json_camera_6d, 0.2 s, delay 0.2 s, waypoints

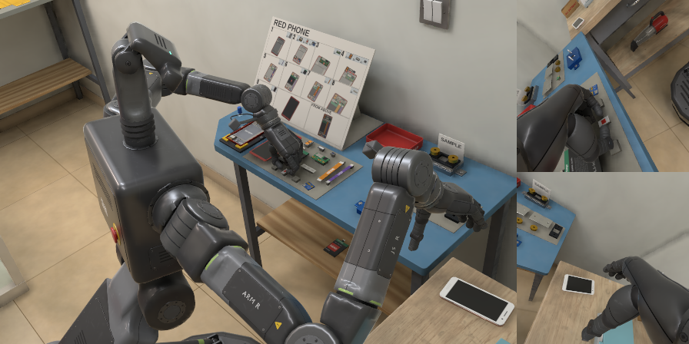R 326 107 1033, 12 79 60, 88 -36 30, 96, tips 15 -12 123, 21 106 124, 4 106 125, -13 107 122, -28 104 102. L 76 0 1618, 12 79 61, -65 -39 64, 8, tips 17 -31 107, 18 -63 107, 6 -43 74, -10 -40 66, -22 -39 59. Base. Camera 993, -12 -79 -60
{"right": {"position": [0.326, 0.107, 1.033], "rotation": [-0.454, -0.499, 0.738, 0.883, -0.360, 0.300], "gripper": 0.096, "thumb": [0.015, -0.012, 0.123], "index": [0.021, 0.106, 0.124], "middle": [0.004, 0.106, 0.125], "ring": [-0.013, 0.107, 0.122], "little": [-0.028, 0.104, 0.102]}, "left": {"position": [0.076, 0.000, 1.618], "rotation": [-0.746, 0.475, -0.466, -0.655, -0.395, 0.645], "gripper": 0.008, "thumb": [0.017, -0.031, 0.107], "index": [0.018, -0.063, 0.107], "middle": [0.006, -0.043, 0.074], "ring": [-0.010, -0.040, 0.066], "little": [-0.022, -0.039, 0.059]}, "base": [0.000, 0.000, 0.000]}

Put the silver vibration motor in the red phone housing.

{"right": {"position": [0.326, 0.106, 1.033], "rotation": [-0.454, -0.498, 0.739, 0.883, -0.361, 0.300], "gripper": 0.096, "thumb": [0.015, -0.012, 0.123], "index": [0.021, 0.106, 0.124], "middle": [0.004, 0.106, 0.125], "ring": [-0.013, 0.107, 0.122], "little": [-0.028, 0.104, 0.102]}, "left": {"position": [0.077, 0.002, 1.620], "rotation": [-0.746, 0.475, -0.466, -0.655, -0.395, 0.644], "gripper": 0.008, "thumb": [0.017, -0.030, 0.106], "index": [0.017, -0.063, 0.107], "middle": [0.006, -0.043, 0.074], "ring": [-0.010, -0.040, 0.066], "little": [-0.022, -0.039, 0.059]}, "base": [0.000, 0.000, -0.001]}
